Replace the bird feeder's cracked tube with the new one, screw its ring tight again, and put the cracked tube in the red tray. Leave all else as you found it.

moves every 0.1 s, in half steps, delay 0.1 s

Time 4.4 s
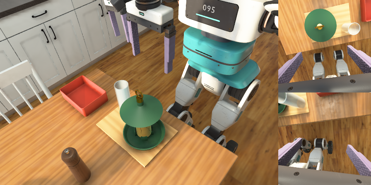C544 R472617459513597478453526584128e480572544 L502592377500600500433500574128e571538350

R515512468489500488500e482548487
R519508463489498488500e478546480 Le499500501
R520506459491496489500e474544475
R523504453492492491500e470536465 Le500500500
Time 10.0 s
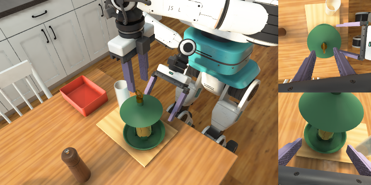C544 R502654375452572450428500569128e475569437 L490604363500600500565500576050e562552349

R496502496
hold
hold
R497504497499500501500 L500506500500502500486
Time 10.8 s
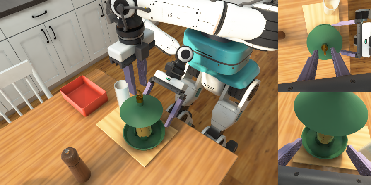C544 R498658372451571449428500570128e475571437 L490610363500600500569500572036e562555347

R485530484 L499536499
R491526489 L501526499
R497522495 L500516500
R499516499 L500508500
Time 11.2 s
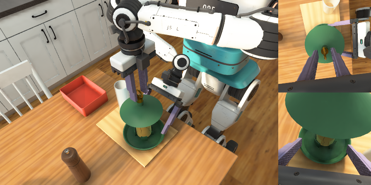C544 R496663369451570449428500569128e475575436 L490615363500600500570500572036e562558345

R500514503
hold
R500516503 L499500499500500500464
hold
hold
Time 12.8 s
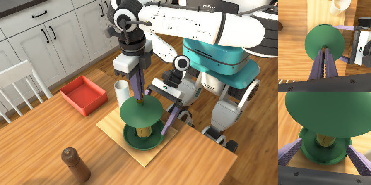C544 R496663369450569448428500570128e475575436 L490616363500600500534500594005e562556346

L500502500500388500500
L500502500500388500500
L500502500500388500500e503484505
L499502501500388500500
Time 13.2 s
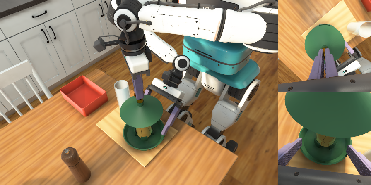C544 R496663369450569448428500570128e475575436 L490616363500600500453500588005e563553347

L499502501500388500500
L499502501500388500500e503486505
L499502501500388500500
L499502501500388500500e503480508
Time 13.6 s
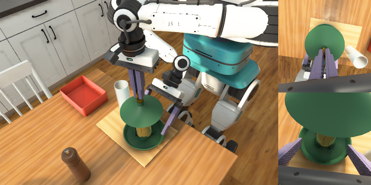C544 R496663369450569448428500570128e475575436 L490616363500600500403500524005e563551348

L499502501500388500500
L499502501500390500500
L499502501500390500500e502484510
L499502501500396500540
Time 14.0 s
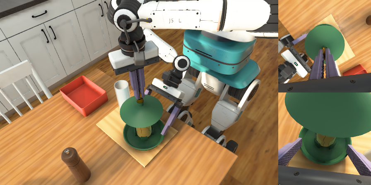C544 R496663369450569448428500570128e475575436 L490616363500600500416500445005e564547350

L499502501500434500540
L497502500500476500540
L497502500500496500540
L499502499500500500538
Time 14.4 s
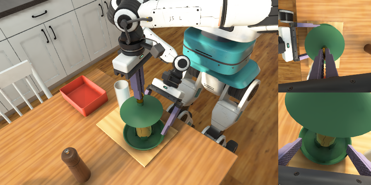C544 R496663369450569448428500570128e475575436 L490616363500600500445500417020e564546350

hold
L499500499500508500500
L499500499500546500500e501502499
L499502499500586500500
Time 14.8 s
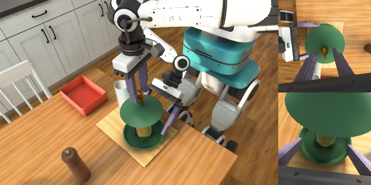C544 R496663369450569448428500570128e475575436 L490615363500600500439500421045e564546350

L499502499500604500500
L499502499500608500500e498512493
L499502499500608500500
L499500499500606500500
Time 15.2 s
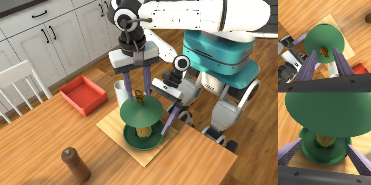C544 R496663369450569448428500570128e475575436 L490616363500600500401500486046e564549348

L500500497501606499500
L500502497501608499500e498512496
L499502499500608500500
L499502499500608500500
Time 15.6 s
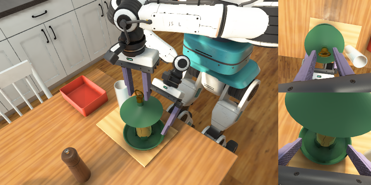C544 R496663369450569448428500570128e475575436 L490615363500600500421500562046e563553347

L499502499499608499500e496510499
L499502499500608500500
L499500501500608500500
L499502499500606500500e500510497
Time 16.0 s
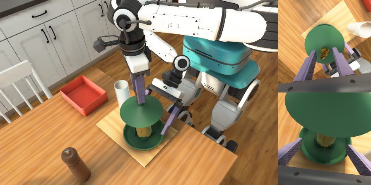C544 R496663369450569448428500570128e475575436 L490616363500600500491500600046e562556346

L499502499500606500500
L499502499500608500500
L499502499500608500500e500508497
L499502499500608500500
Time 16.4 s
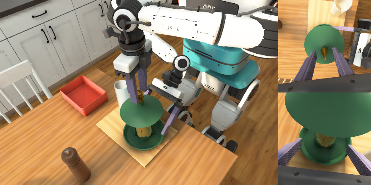C544 R496663369450569448428500570128e475575436 L490616363500600500566500575046e562558345

L500502497500608500500
L499502499500606500500e501506499
L499500499499606501500
L499500499499608501500
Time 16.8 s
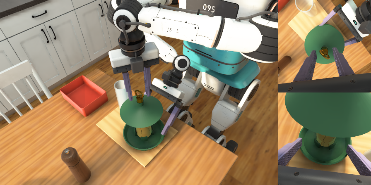C544 R496663369450569448428500570128e475575436 L490616363500600500600500505046e562560345

L499502499500608500500
L499502499500608500500e497504500
L499502499500608500500
L499500499500608500500
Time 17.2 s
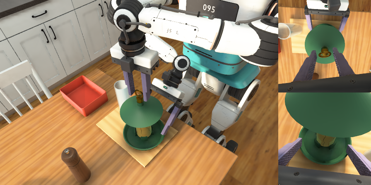C544 R496663369450569448428500570128e475575436 L490615363500600500572500431046e561561345

L499502499500606500500e497504500
L499502499500600500500
L500502500500562500500
L500502500500522500500
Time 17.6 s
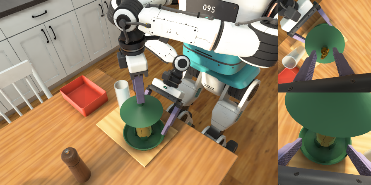C544 R496663369450569448428500570128e475575436 L490615363500600500506500400046e561563344

hold
L499500499500500500460
L499502499501500499460
L499502499501500499460
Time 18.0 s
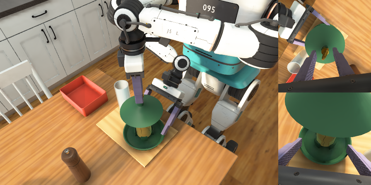C544 R496663369450569448428500570128e475575436 L490615363500600500502500400046e561563344

L499502499500498500463
hold
L497500500500500500500
hold
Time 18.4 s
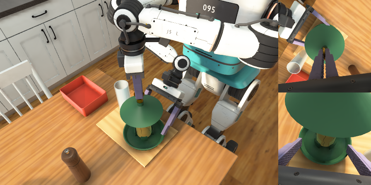C544 R496663369450569448428500570128e475575436 L490616363500600500502500400005e561563345

hold
hold
hold
L497500500500456500500
L497500500500410500500e501492501
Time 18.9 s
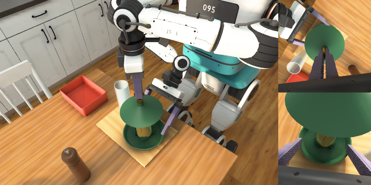C544 R496663369450569448428500570128e475575436 L490616363500600500515500401005e561563345

L497500500500394500500
L497500500500392500500
L499500499500390500500e504490501
L499500499500390500500
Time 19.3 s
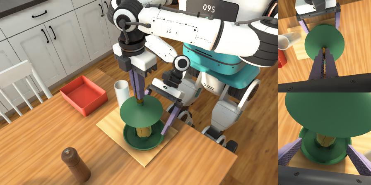C544 R496663369450569448428500570128e475575436 L490616363500600500581500442005e561561345

L499500499500392500500
L499500499500394500500e500488503
L499500499500392500500
L499500499500392500500
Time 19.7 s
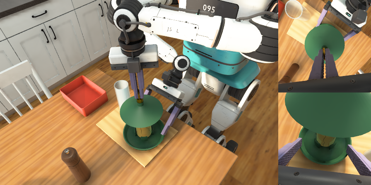C544 R496663369450569448428500570128e475575436 L490615363500600500598500519005e562559345

L499500499500392500500e504490501
L500500500500392500500
L500500500500392500500
L500500500500392500500e502486504
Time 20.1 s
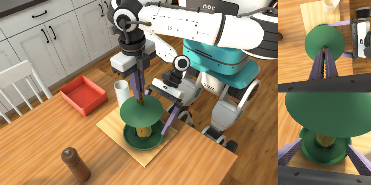C544 R496663369450569448428500570128e475575436 L490615363500600500554500584005e562558345

L500500500500394500500
L500500500500394500500
L500500500500392500500e502486504
L500500500500392500500
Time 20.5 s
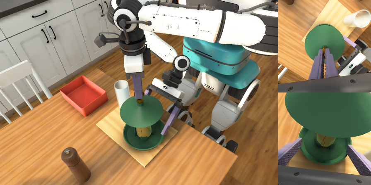C544 R496663369450569448428500570128e475575436 L490615363500600500477500597005e563555346

L500500500500392500500
L500500500500392500500e502484507
L499500501500392500500
L499500501500394500500
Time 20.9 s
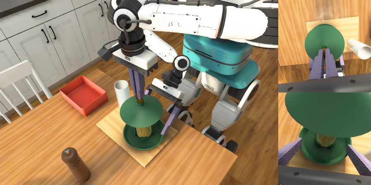C544 R496663369450569448428500570128e475575436 L490615363500600500413500550005e563552347

L499500501500394500500e502484507
L499500501500392500500
L499500501500392500500
L499500501500392500500e503482508
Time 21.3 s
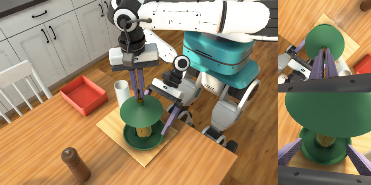C544 R496663369450569448428500570128e475575436 L490615363500600500404500472005e563549348

L499500501500392500500
L499500501500400500540
L499500501500438500540e501486508
L499500501500478500540
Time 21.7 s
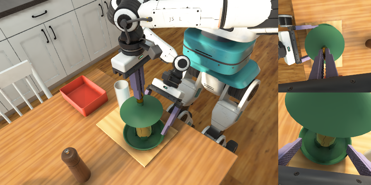C544 R496663369450569448428500570128e475575436 L490615363500600500442500418015e564546350

L499500499500496500531
hold
hold
L499502499500508500500
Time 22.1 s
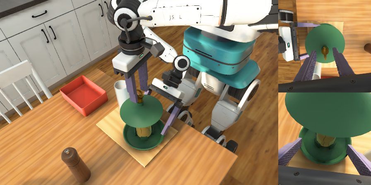C544 R496663369450569448428500570128e475575436 L490615363500600500444500417046e564545350

L499502499500546500500
L500502497500586500500
L500502497500604500500e499514492
L499502499500608500500
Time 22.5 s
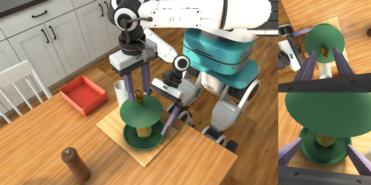C544 R496663369450569448428500570128e475575436 L490615363500600500409500458046e564548349

L499502499500608500500
L499500499500608500500e497514495
L499502499500608500500
L499502499499606499500
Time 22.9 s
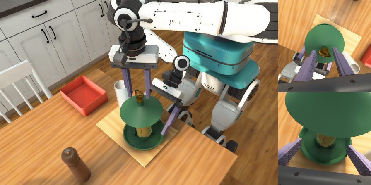C544 R496663369450569448428500570128e475575436 L490615363499600500407499537046e563552347

L500502497499606499500e497510497
L499500499500608500500
L499500499500608500500
L499502499500608500500e497510497
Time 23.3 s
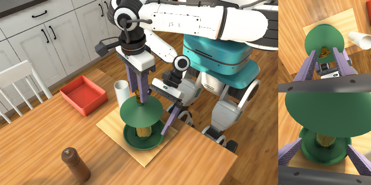C544 R496663369450569448428500570128e475575436 L490615363499600500462500593046e563555346

L499502499500608500500
L499500499499606499500
L499502499499606499500e494508500
L497502500500608500500
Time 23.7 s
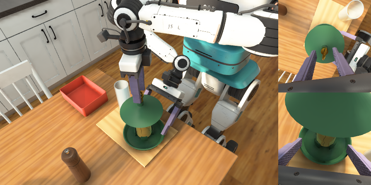C544 R496663369450569448428500570128e475575436 L490615363500600500541500591046e562557346

L499502499500608500500
L500502497500608500500e500508497
L499502499500608500500
L499500499500608500500
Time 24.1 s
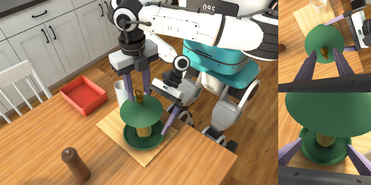C544 R496663369450569448428500570128e475575436 L490615363500600500594500533046e562559345

L499502499500606500500e499506499
L500502500500606500500
L500502500500608500500
L499502499500608500500e497506500
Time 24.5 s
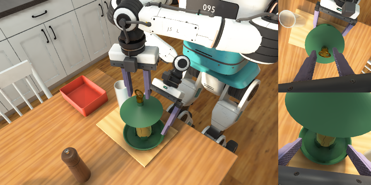C544 R496663369450569448428500570128e475575436 L490615363500600500589500454046e562561345

L497502497500608500500
L499500499500608500500
L499502499500608500500e497504500
L499502499500600500500
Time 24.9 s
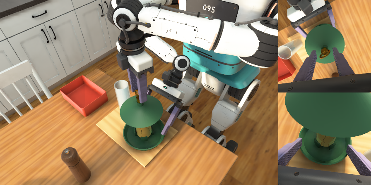C544 R496663369450569448428500570128e475575436 L490615363500600500528500404046e561562345

L499500499500562500500
L500502500500522500500
hold
L499502499500500500460
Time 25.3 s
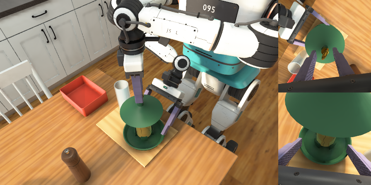C544 R496663369450569448428500570128e475575436 L490615363500600500500500400046e561563345

L499502499500500500460
L499502499500498500460
hold
hold
hold
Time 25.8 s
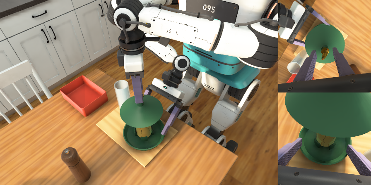C544 R496663369450569448428500570128e475575436 L490615363500600500501500400046e561563345

hold
L499502499500500500468
hold
hold
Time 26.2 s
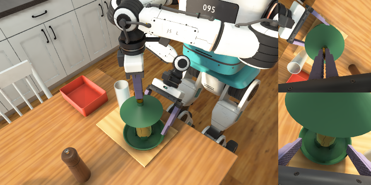C544 R496663369450569448428500570128e475575436 L490615363500600500501500400005e561563344

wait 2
L497502500501456499500
L497502500501412499500e503490503
L499502501500394500500
L500502500500392500500
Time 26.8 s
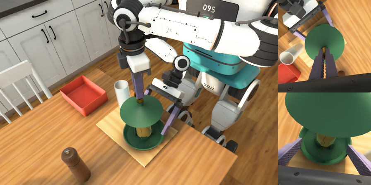C544 R496663369450569448428500570128e475575436 L490615363500600500542500409005e561562345

L499502499500392500500
L499502499500392500500e501492501
L497502500500392500500
L497502500500392500500
